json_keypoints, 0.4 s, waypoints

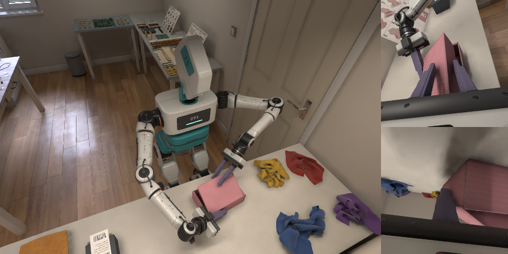R 577 -38 48, -16 87 -47, -98 -17 0, 0. L 447 -12 132, 27 -77 -57, -94 -8 -33, 45. Base. Camera 895 -398 1054, -65 32 -69, 43 90 2
{"right": {"points": [596.1, -141.9, 104.7, 587.3, -35.9, 48.3, 567.6, -39.4, 48.4]}, "left": {"points": [415.4, 81.3, 200.4, 416.8, -14.3, 121.0, 477.8, -9.0, 142.1]}, "base": [0.0, 0.0, 0.000]}

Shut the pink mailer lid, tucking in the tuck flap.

{"right": {"points": [595.6, -141.2, 103.2, 586.4, -35.2, 46.8, 566.7, -38.8, 46.9]}, "left": {"points": [396.8, 80.0, 172.2, 386.4, -15.7, 85.4, 477.4, -7.8, 121.4]}, "base": [0.1, 0.0, 0.000]}
